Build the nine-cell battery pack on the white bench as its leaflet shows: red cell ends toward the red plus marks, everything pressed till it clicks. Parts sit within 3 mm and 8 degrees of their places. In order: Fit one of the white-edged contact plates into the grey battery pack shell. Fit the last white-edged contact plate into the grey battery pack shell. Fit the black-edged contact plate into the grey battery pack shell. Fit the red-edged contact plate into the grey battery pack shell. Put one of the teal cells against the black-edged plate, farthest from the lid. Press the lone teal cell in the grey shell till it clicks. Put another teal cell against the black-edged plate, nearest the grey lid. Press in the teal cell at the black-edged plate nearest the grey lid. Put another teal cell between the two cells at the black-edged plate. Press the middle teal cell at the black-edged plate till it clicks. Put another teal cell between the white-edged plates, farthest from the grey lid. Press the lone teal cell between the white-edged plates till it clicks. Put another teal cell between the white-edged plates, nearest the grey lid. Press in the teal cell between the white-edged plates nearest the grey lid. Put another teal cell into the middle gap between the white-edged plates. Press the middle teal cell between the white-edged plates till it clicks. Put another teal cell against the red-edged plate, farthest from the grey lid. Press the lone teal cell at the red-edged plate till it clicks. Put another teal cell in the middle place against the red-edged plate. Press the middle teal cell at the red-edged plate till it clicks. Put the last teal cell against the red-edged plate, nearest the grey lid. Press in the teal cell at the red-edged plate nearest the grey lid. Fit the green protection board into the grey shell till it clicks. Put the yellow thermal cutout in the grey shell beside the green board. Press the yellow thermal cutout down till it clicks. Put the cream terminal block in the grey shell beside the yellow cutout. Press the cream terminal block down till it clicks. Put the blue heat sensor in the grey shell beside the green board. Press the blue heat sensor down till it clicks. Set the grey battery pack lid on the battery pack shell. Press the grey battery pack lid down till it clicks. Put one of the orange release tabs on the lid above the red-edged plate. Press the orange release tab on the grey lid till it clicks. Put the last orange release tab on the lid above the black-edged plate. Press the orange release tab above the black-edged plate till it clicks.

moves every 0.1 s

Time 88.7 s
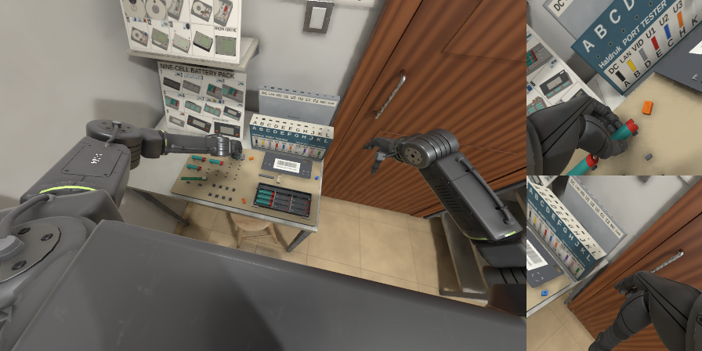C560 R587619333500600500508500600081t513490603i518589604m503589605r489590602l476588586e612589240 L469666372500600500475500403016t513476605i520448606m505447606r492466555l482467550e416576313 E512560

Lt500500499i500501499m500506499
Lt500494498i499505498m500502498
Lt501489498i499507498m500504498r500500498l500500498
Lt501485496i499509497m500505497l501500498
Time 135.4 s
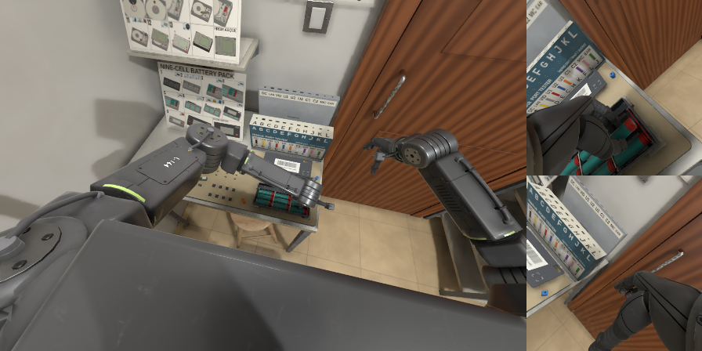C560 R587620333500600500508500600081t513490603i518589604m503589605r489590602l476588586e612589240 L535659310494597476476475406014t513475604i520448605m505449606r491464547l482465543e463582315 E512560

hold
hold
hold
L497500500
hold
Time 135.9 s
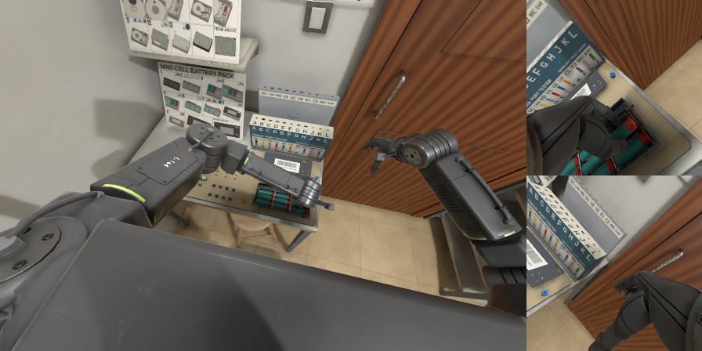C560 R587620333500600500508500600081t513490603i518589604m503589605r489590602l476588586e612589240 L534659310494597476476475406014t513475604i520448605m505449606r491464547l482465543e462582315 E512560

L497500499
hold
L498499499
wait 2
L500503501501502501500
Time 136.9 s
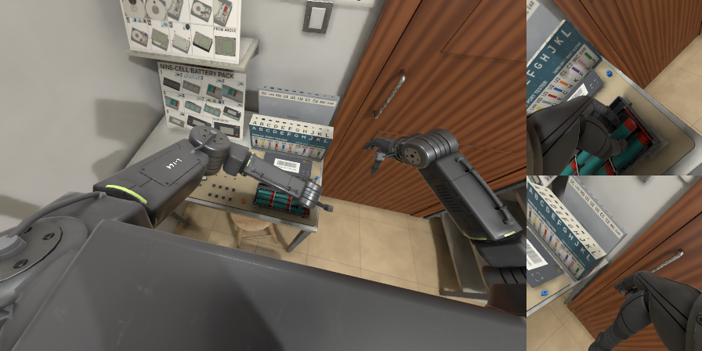C560 R587620333500600500508500600081t513490603i518589604m503589605r489590602l476588586e612589240 L534663311490597477473476407014t513475604i520448605m505449606r491464547l482465543e464583314 E512560

hold
Lt500489497m500507497r500499500
hold
hold
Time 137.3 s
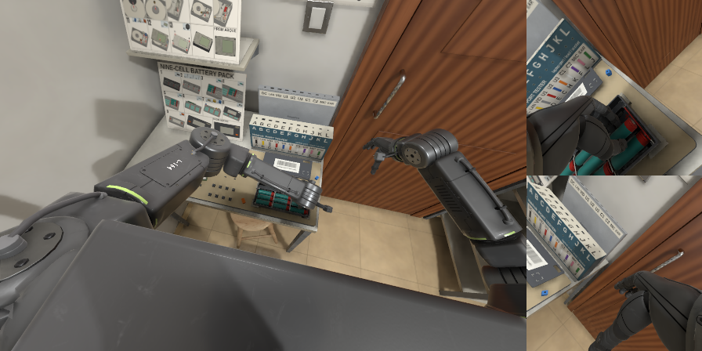C560 R587620333500600500508500600081t513490603i518589604m503589605r489590602l476588586e612589240 L534663311490597478473476407014t513475604i520449605m506449606r491464547l482465543e464584314 E512560

L499500499t500494498i500503499m499504498
L499501499t500499500i500499500m499500500r500501500
Lt500501500m500499500
Lt500502500i500498500m500498500
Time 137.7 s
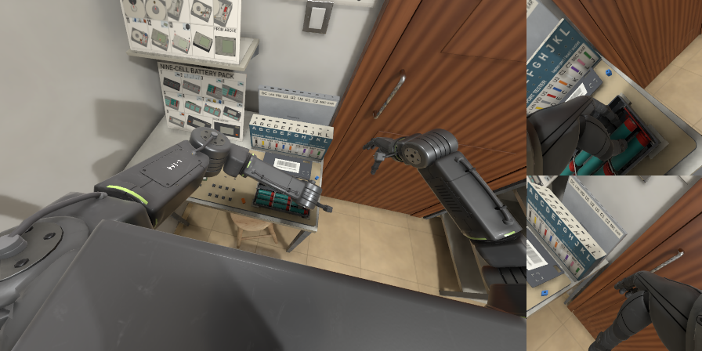C560 R587620333500600500508500600081t513490603i518589604m503589605r489590602l476588586e612589240 L534664311490597478473476407016t513476604i520447605m505448606r491465547l482465543e464584314 E512560

L499500499t500503500i500498500m500497500
L499499499t500504500i500497500m500497500
L499494499t500505501
L499490499t500506501
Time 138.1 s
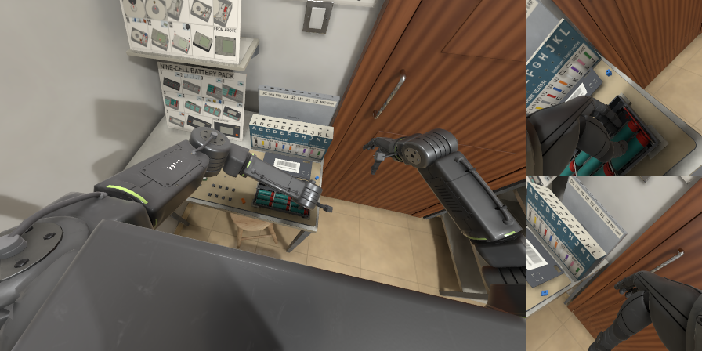C560 R587620333500600500508500600081t513490603i518589604m503589605r489590602l476588586e612589240 L534663311490597478473476407022t513479604i520444605m505444606r491465547l482465543e464584314 E512560

L499490499t500503500i500499500m500498500r500500501l500500501
Lt500499500i500499500m500497500r500502502
Lm500498499r500501505l500502504
Lr500501504l500501503
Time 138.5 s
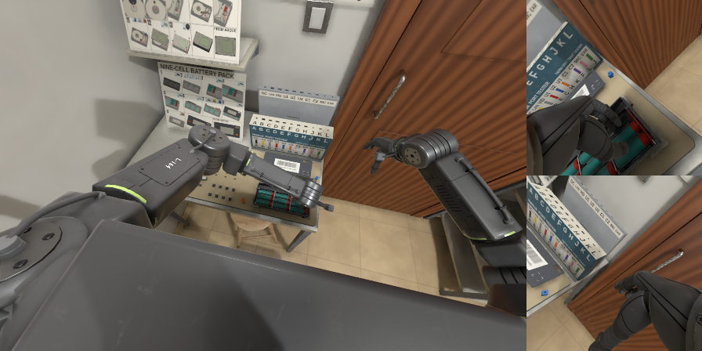C560 R587620333500600500508500600081t513490603i518589604m503589605r489590602l476588586e612589240 L534661311490597478473476407025t513480605i520443605m505442605r492466550l481466545e464583314 E512560

Ll501501505
Lr500499503
L498499499r500500504l501501502
L497498495500499499500r500500502l500500501
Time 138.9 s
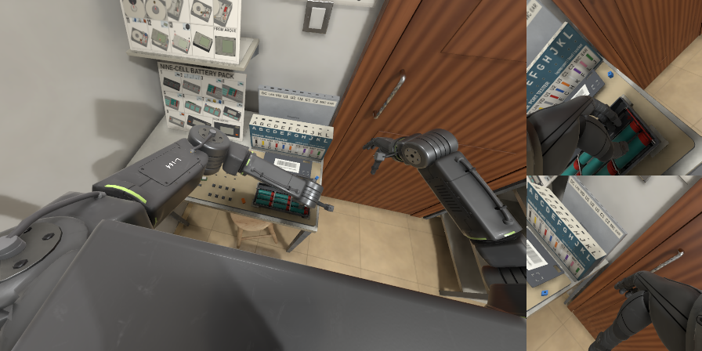C560 R587620333500600500508500600081t513490603i518589604m503589605r489590602l476588586e612589240 L534661311490597478473476407024t513479605i520443605m505442605r492466555l482467549e463583315 E512560

L496497491500498498500r500500501l500500501
L495498487499497498500r500500501
L495500486499497498500e497502500
L496504489
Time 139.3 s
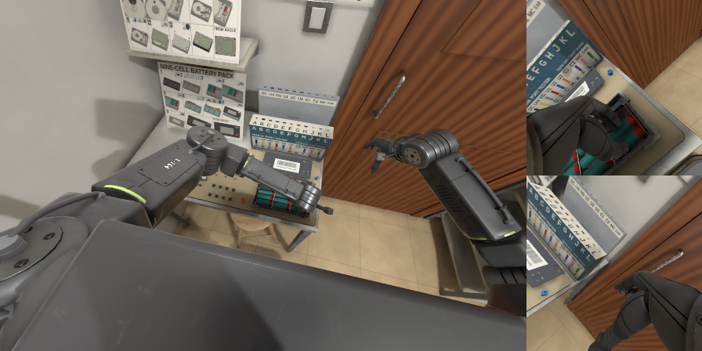C560 R587620333500600500508500600081t513490603i518589604m503589605r489590602l476588586e612589240 L533661307493597477475476406024t513479605i520443605m505442605r492466556l482467550e462584314 E512560

L497506494500499499500
L498506497
hold
hold
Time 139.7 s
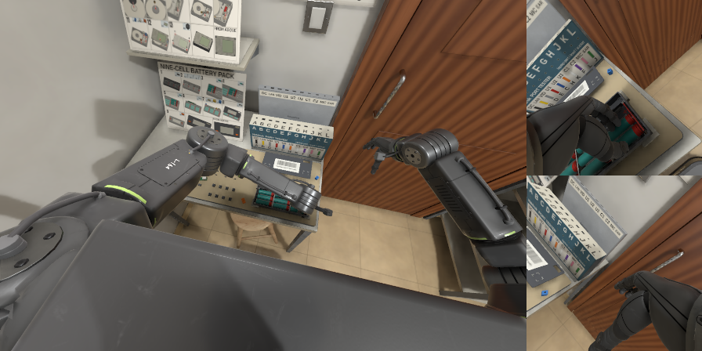C560 R587620333500600500508500600081t513490603i518589604m503589605r489590602l476588586e612589240 L533661307494597478475477406024t513479605i520443605m505442605r492466556l482467550e462584314 E512560

Li500499501
Li500498501
Lm500500501
L497503497t500503500i500495501m500497501
L495495499t500504500i500492501m500495501
L489487502i500492501
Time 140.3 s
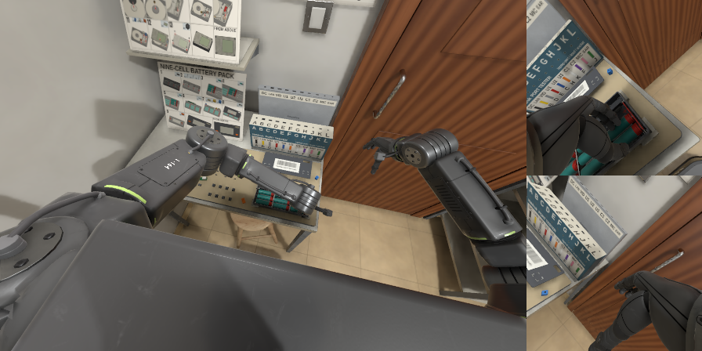C560 R587620333500600500508500600081t513490603i518589604m503589605r489590602l476588586e612589241 L533661307494597477475477406030t513482605i520439606m505439606r492466556l482467550e462584315 E512560

L470485515501500500500i500493501m500496500e472485512
L450486527503500499500i500499500m500499500e457471518
L430492538504500499500i500502500e441466518
L419496543504500499500i500503499m500501500e427472510
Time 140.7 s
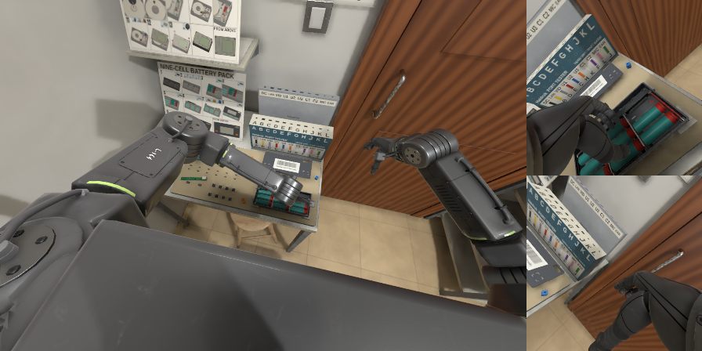C560 R587620333500600500508500600081t513490603i518589604m503589605r489590602l476588586e612589240 L518657315495598481475480405033t513483605i520437606m505437606r492466556l482467550e451577319 E512560

L413498546504500499500e419477501
L411499547505500499500e417479492
L411499548505500499500e421478486
L410499548506500499500e426477480
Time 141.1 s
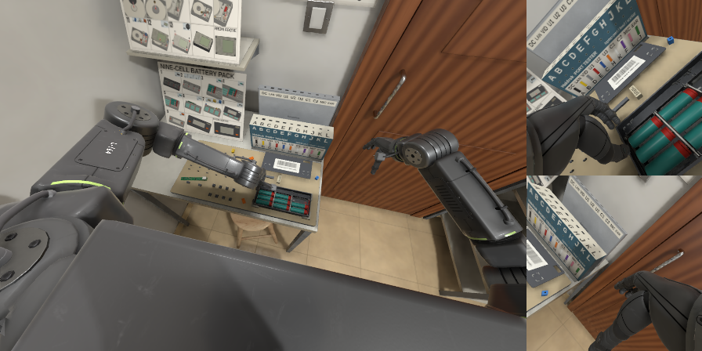C560 R587620333500600500508500600081t513490603i518589604m503589605r489590602l476588586e612589240 L495657329496599485475484405032t513483605i520438605m505438606r492466556l482467550e426570319 E512560

L410499548506500499500e432477476
L410499548506500499500e438479472
L410499548505500499500
L410499548505499499500
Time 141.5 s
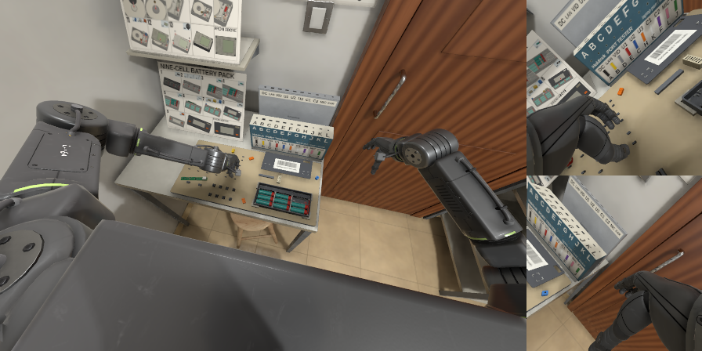C560 R587620333500600500508500600081t513490603i518589604m503589605r489590602l476588586e613589240 L464657347498600491474491404032t513483605i520438605m505438606r492466556l482467550e405563311 E512560

L410499548506499499500
L411499548506499499500
L414498546506500499500
L421499542506500499500
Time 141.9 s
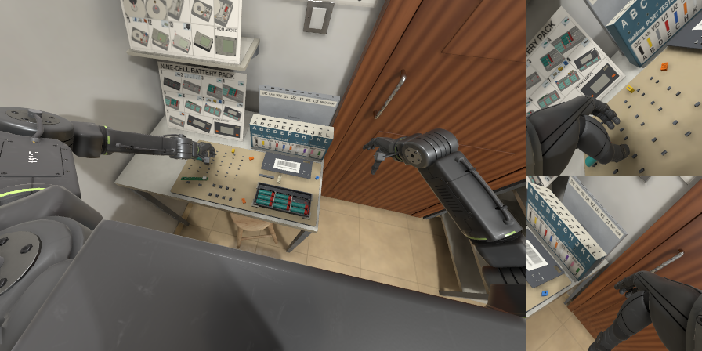C560 R587620333500600500508500600081t513490603i518589604m503589605r489590602l476588586e613589240 L437657363499600496475496403032t513483605i520438605m505438606r492466556l482467550e395560303 E512560

L439504533
L457509522
L477508512502500500500
hold
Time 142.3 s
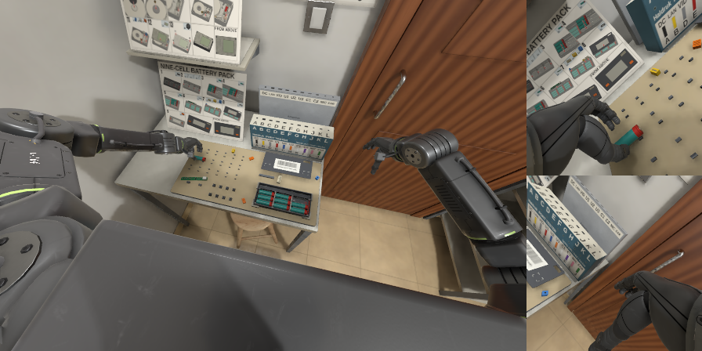C560 R587620333500600500508500600081t513490603i518589604m503589605r489590602l476588586e613589240 L424659370500600499474499403032t513483605i520438605m505438606r492466556l482467550e394561302 E512560

hold
hold
L500500499
hold
L500502499t500497500i500502500m500503500
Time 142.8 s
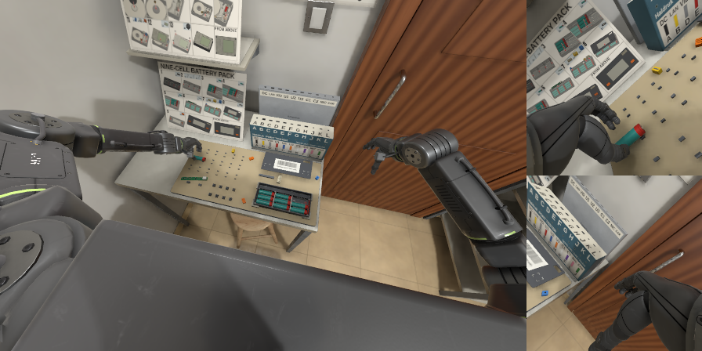C560 R587620333500600500508500600081t513490603i518589604m503589605r489590602l476588586e613589240 L423660371500600500474500403032t513483605i520438605m505438606r492466556l482467550e394561302 E512560

L500510499t500495500i500504500m500506500
L500520499t500495500
L501521499t500495500i500504500m500506500
L501518499t500496500i500504500m500506500
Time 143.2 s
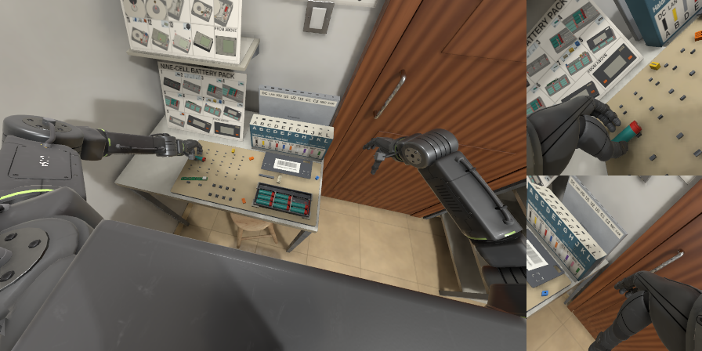C560 R587620333500600500508500600081t513490603i518589604m503589605r489590602l476588586e613589240 L423664371500600500475500403022t513478605i520443605m505444606r492466556l482467550e396565303 E512560

L500510499t500496500i500504500m500506500
Lt500496500i500504501m500506500
Lt500500499i500504500m500501499
Li500505500
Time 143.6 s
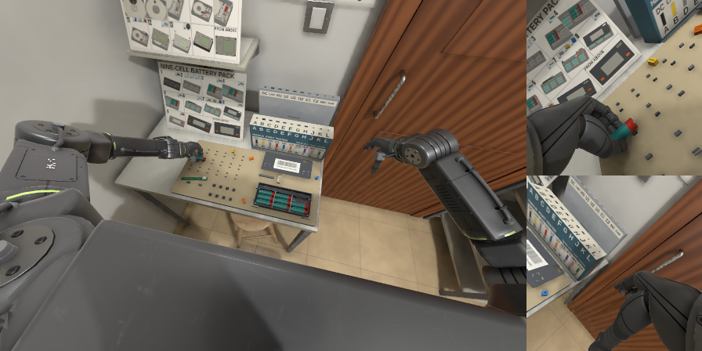C560 R587620333500600500508500600081t513490603i518589604m503589605r489590602l476588586e613589240 L423667371500600500474500403016t513476605i520447606m505448606r492466556l482467550e396567303 E512560

Li500505500
Lt500494499i500502499m500504499r500500499
L500499498t501488498i499503498m500506498r500500498l500500498
L500496498t501485497i499505498m500507498r500500497l501500498
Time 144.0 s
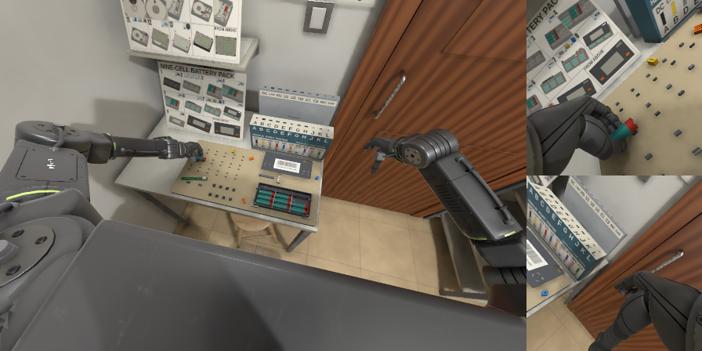C560 R587620333500600500508500600081t513490603i518589604m503589605r489590602l476588586e613589240 L423667371500600500475500403014t513475604i520448605m506449605r492466554l482467549e396567303 E512560

L501487499i499506498l501500498
L505478497t501488496r500500498l501500498
L523472488m499508497r500500498
L544472477499500500500r500500498l500500498
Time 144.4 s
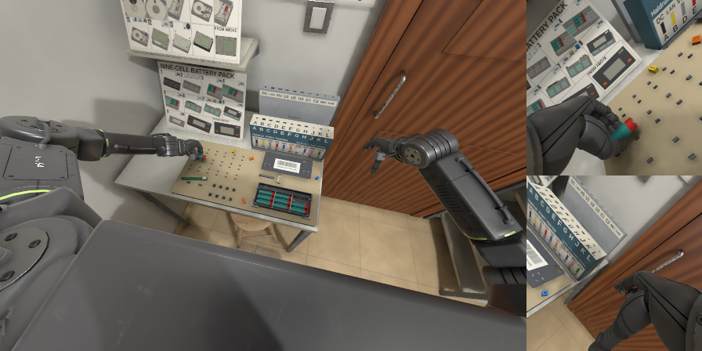C560 R587620333500600500508500600081t513490603i518589604m503589605r489590602l476588586e613589240 L427661369500600500475500403014t513475604i520449605m506449606r492466552l483467547e394564302 E512560

L567479468498500500500e500496501
L580487461497500501500r500500498l500500498e511503510
L589494458497500501500e522510518
L592497456497500500500e529514522
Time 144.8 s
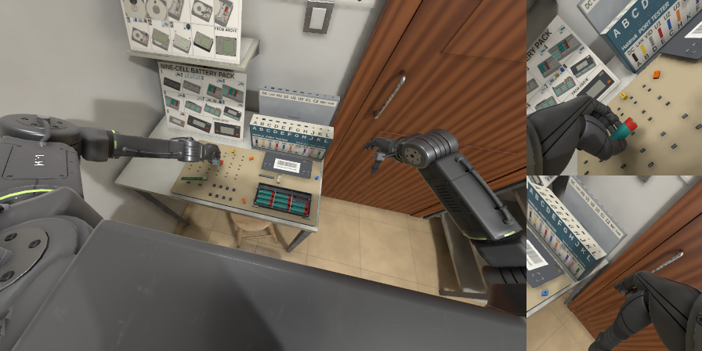C560 R587620333500600500508500600081t513490603i518589604m503589605r489590602l476588586e613589240 L451657358499600497475497403014t513475604i520449605m505449606r492466550l482467545e396564303 E512560

L592499455497500500500m500507497r500499498l500499499e539519526
L592499455497500500500e546521527
L592499455e554524527
L592499455497501500500e562525526
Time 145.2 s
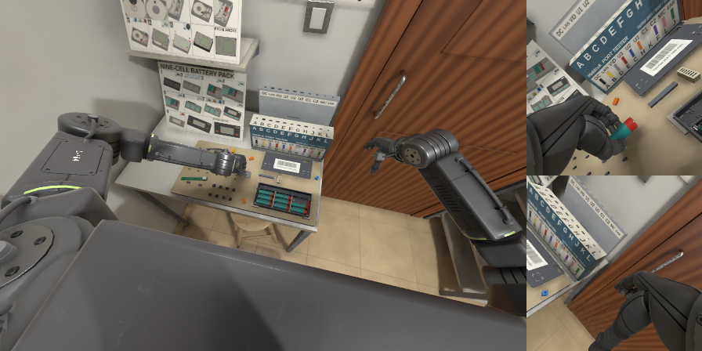C560 R587620333500600500508500600081t513490603i518589604m503589605r489590602l476588586e613589240 L479657344498600495475494403014t513475604i520449605m506449606r492466548l482466544e408570311 E512560

L592499455497501500500r500499499l500499499e569525523
L592499455497501500500e575525518
L592499455497500500500e580525512
L591499455497500500500e584524505
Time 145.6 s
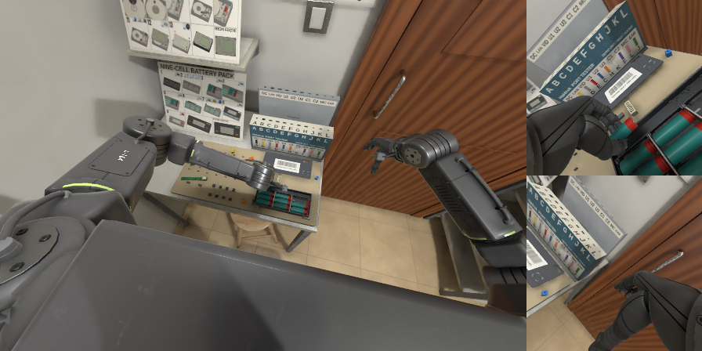C560 R587620333500600500508500600081t513490603i518589604m503589605r489590602l476588586e612589240 L507657330498600491475491404014t513475604i520449605m506449606r492465547l482465543e430578317 E512560

L587498457497500500500e583522498
L580499460e578519492
L563503468498500500500
L543507477
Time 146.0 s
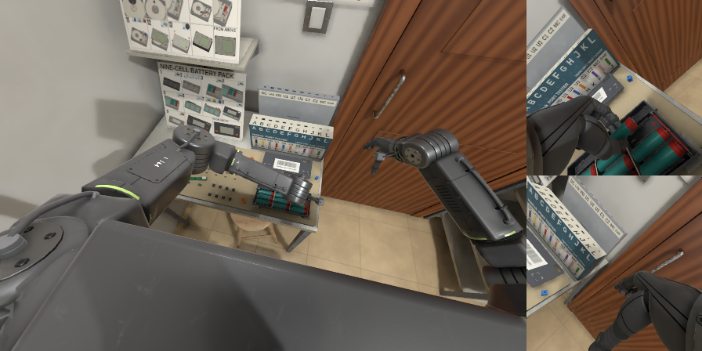C560 R587620333500600500508500600081t513490603i518589604m503589605r489590602l476588586e612589240 L531658318497599489475488404014t513475604i520449605m506449606r492465547l482465543e454584316 E512560

L523507487
hold
hold
hold
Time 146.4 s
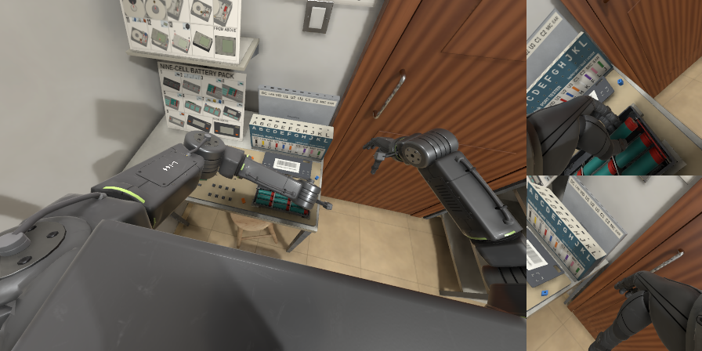C560 R587619333500600500508500600081t513490603i518589604m503589605r489590602l476588586e612589240 L535659316497599488475488404014t513475604i520449605m506449606r492465547l482465543e460586313 E512560

hold
hold
L500503500501501502500
L499506500501502504500
L499508500501502504500
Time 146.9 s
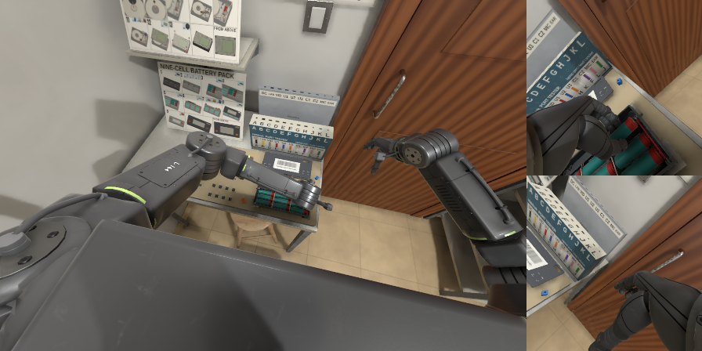C560 R587619333500600500508500600081t513490603i518589604m503589605r489590602l476588586e612589240 L535660316495599489474488404014t513475604i520449605m506449606r492465547l482465543e461586313 E512560

L499508500
hold
hold
hold
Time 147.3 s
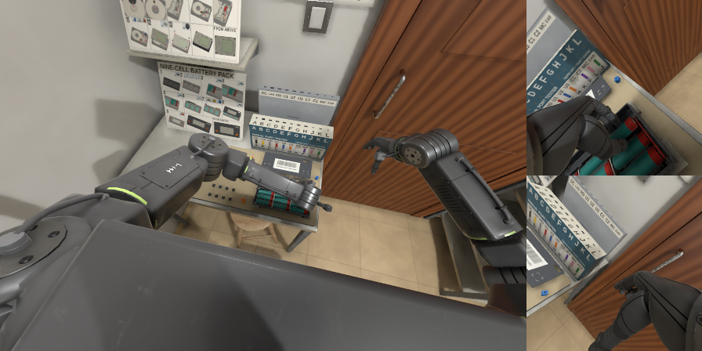C560 R587619333500600500508500600081t513490603i518589604m503589605r489590602l476588586e612589240 L535662316493599489474488404014t513475604i520449605m506449606r492465547l482465543e462587312 E512560

hold
L499500499t500491498i499504499m499505498r500499500
L499501499t500497499i500501499m500502499
Lt500501500i500499500m500499500r500501500
Lt500501500i500499500m500499500r500501500
Lt500502500i500498500m500498500
